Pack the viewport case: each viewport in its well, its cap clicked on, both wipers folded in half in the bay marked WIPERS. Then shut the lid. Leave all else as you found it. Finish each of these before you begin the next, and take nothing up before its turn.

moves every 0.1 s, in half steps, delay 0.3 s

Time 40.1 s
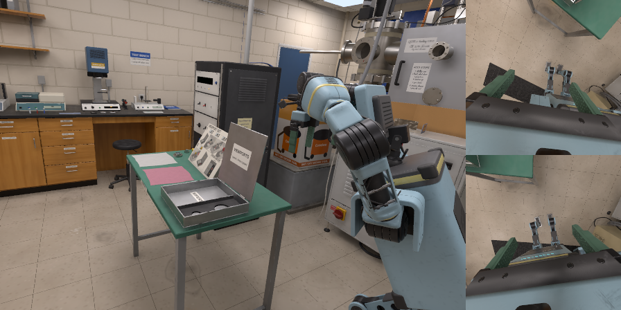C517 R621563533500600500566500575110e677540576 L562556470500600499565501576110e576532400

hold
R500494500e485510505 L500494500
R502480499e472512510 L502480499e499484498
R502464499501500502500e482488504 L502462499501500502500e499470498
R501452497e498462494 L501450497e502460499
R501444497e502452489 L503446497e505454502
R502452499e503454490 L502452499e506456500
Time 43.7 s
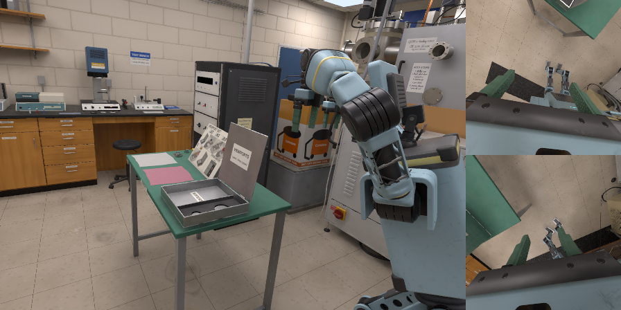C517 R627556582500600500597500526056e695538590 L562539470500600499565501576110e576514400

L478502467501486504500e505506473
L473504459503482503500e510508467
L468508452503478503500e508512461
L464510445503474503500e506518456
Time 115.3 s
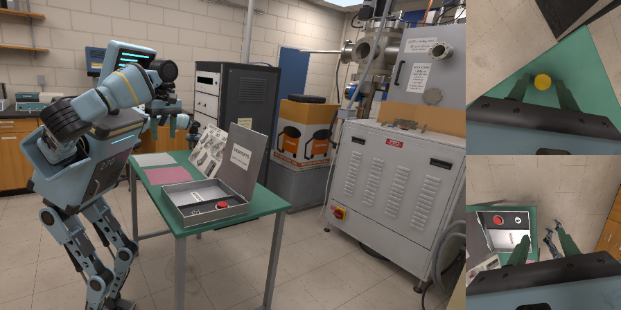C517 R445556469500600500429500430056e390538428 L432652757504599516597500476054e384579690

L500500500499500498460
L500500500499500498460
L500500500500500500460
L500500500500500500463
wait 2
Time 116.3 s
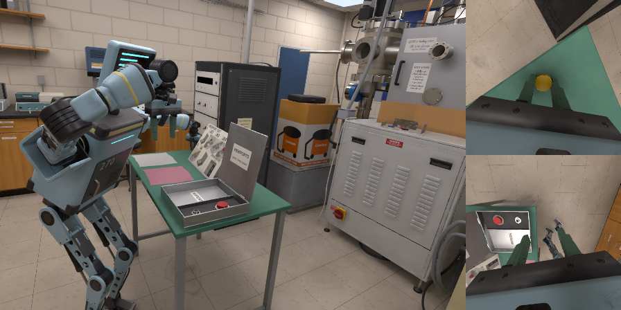C517 R445556469500600500429500430056e390538428 L432651757505599516597499476031e383578690

L493414467500496500500e446484504
L490426442500490500500e437478503
L486444422500486500500e434476500
L485460408498484501500e435480495
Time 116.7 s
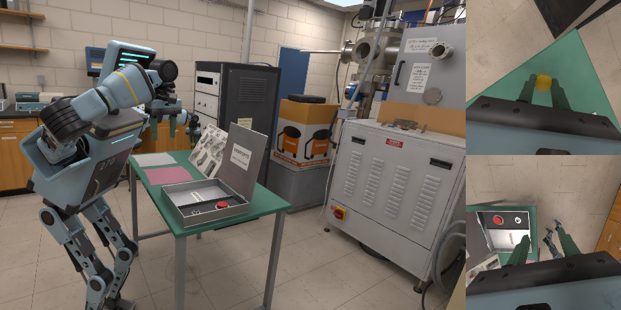C517 R445556469500600500429500430056e390537428 L431634752505599517597499478031e373574691

L487474401498486501500e443486494
L491484400498490501500
L496490396
L501494394498504501500
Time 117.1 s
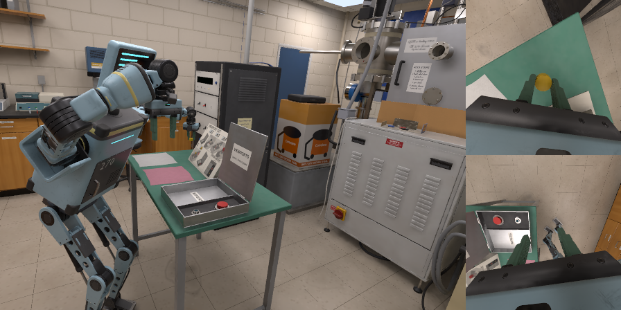C517 R445556469500600500429500430056e390537428 L428624733502598518599500488031e358570690

L508496394497510499500e486498496
L512496394497514499500e493504498
L516498393498520501500e503504501
L519500396496524501500e514502504
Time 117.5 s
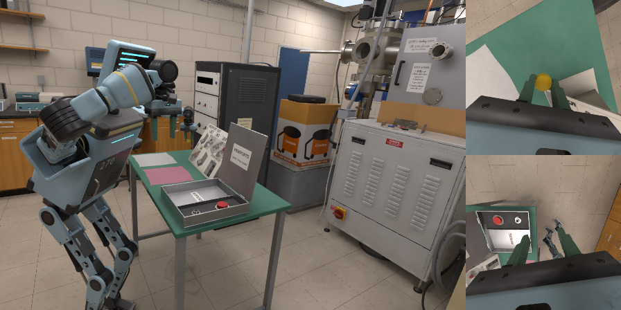C517 R445556469500600500429500430056e390538428 L429622710503598518599499487031e352567689

L523502395496526501500e521502505
L523502395498528501500e532506506
L521502397500530500500e539512508
L523500397500530500500
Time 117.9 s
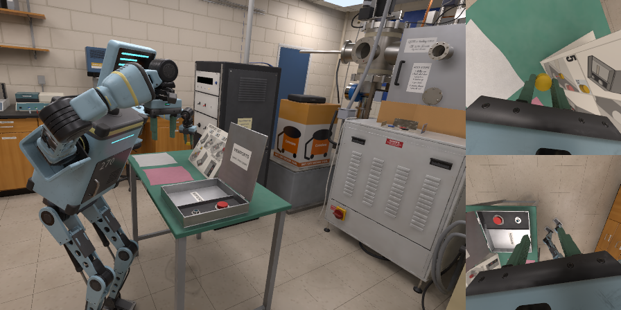C517 R445556469500600500429500430056e390538428 L433622687506599516595499470031e354568689

L522502399498528501500
L521504397498530501500
L523502397498530501500
L523500397500530500500
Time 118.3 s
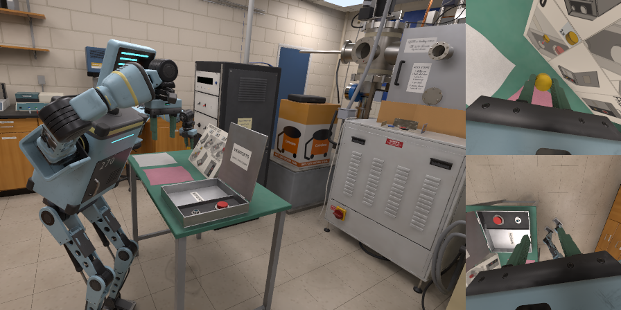C517 R445556469500600500429500430056e390537428 L438622665509598515586500450031e365570691

L522500399500530500500
L522500399498530501500
L522502399497528499500
L521502397499528498500
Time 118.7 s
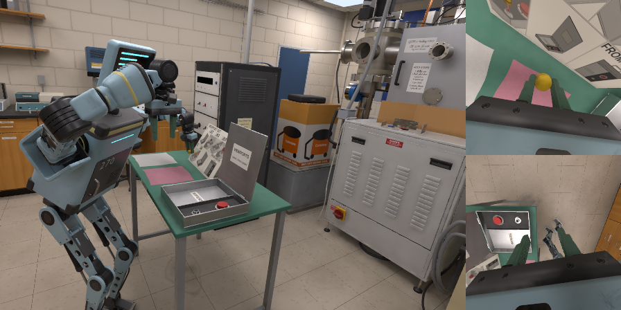C517 R445556469500600500429500430056e390537428 L443622642512598513572500431031e384574690

L521500397500530500500
L523500397500530500500e606524444
L524500398500530500500e600520435
L521500397500530500500e594516429
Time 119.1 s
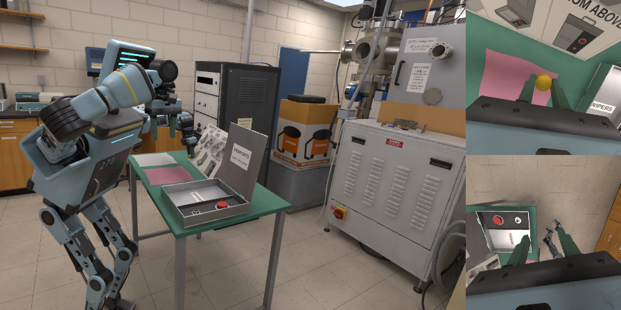C517 R445556469500600500429500430056e390537428 L448623619515599509555500416031e407581682

L521502397500530500500
L522500399499530498500
L522500399499530498500e565492420
L520502398500528500500e559484420
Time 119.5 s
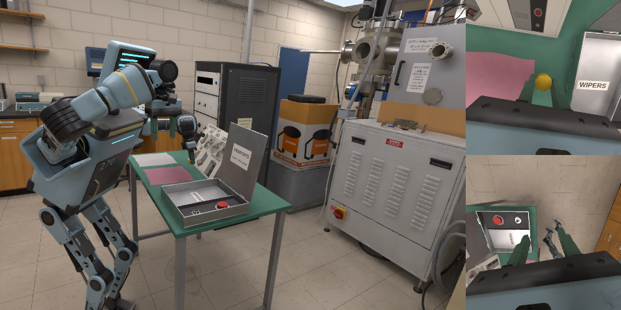C517 R445556469500600500429500430056e390538428 L453623596516599506534500406031e429585666

L521502397500528500500
L521502397500530500500
L522500399497530499500
L520500400497530499500
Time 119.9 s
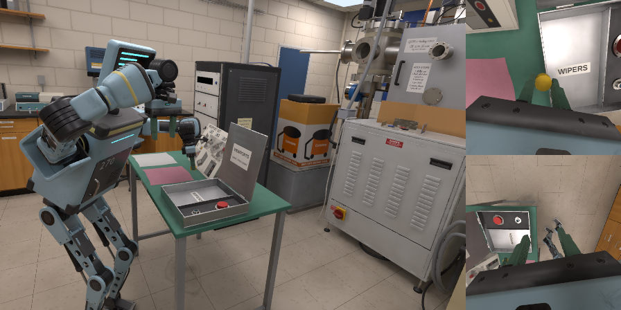C517 R445556469500600500429500430056e390537428 L459623574517599503512501401031e443584647

L520500400500530500500
L521500397500530500500
L521500397499530498500
L521500397499530498500
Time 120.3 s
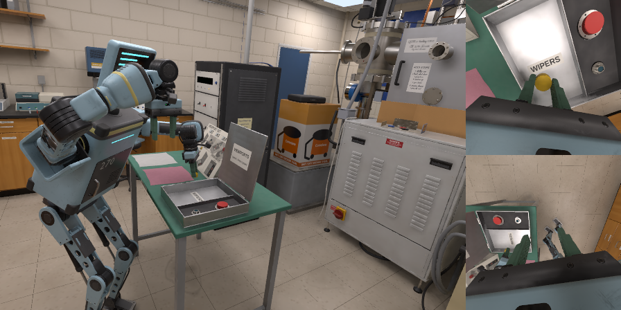C517 R445556469500600500429500430056e390537428 L463623551517599498489500401031e450584627

L520502400499528498500
L519502402499528498500
L519500413500524500500
L516500431498520501500
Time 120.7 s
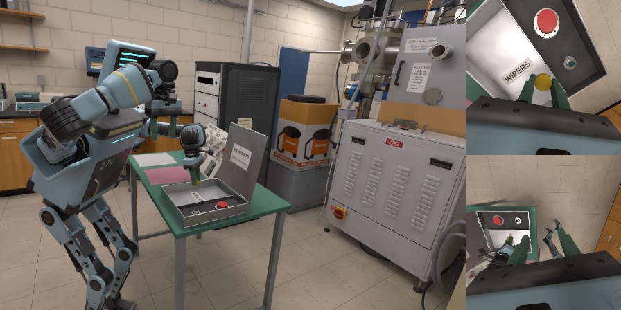C517 R445556469500600500429500430056e390537428 L468623528516599495467500406031e452583606

L510500454497514499500
L504500482
hold
L501500502500500500500
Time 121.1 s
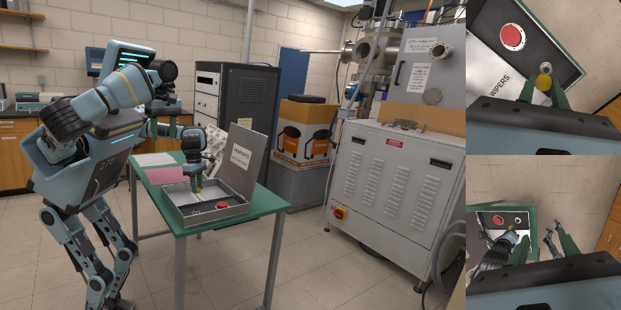C517 R445556469500600500429500430056e390537428 L472624513515599492453500412031e451581591

L501500502
hold
hold
L499516498
L501536496
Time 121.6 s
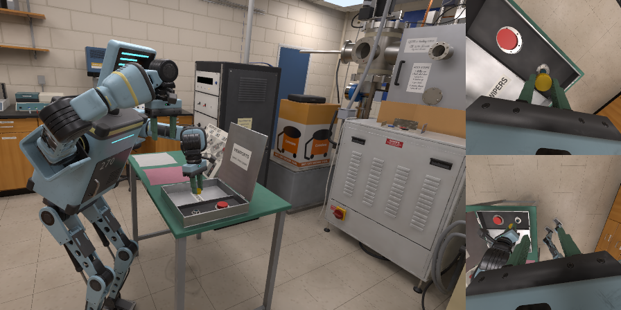C517 R445556469500600500429500430056e390537428 L472624512516598492452500412031e451581591

L501554496
L501560496
L499558498
L499548498
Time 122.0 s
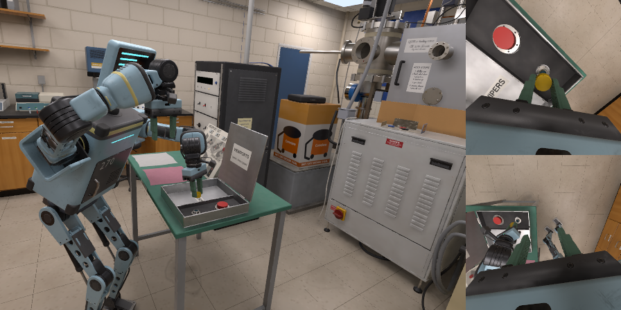C517 R445556469500600500429500430056e390537428 L472631512515598492452500412031e450585591

L500538500
L500526500
L500514500
hold
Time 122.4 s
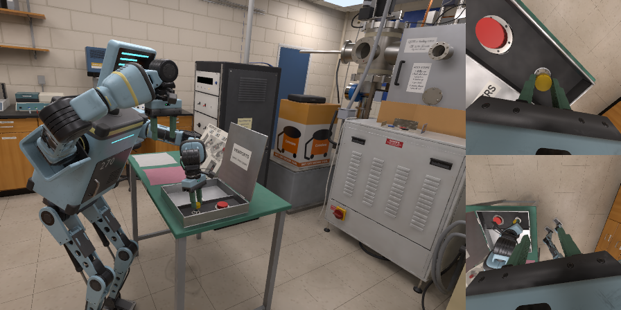C517 R445556469500600500429500430056e390537428 L472642511515598492452500412031e450591591

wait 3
L498500501
L496502501
L498506501
L500510500
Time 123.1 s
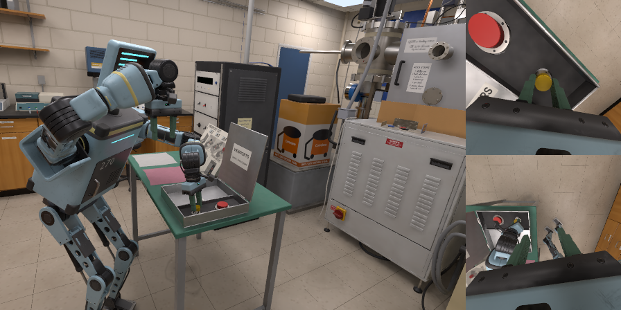C517 R445556469500600500429500430056e390537428 L472644511516598492452500412031e450591591

L500514500
L500514500
hold
hold
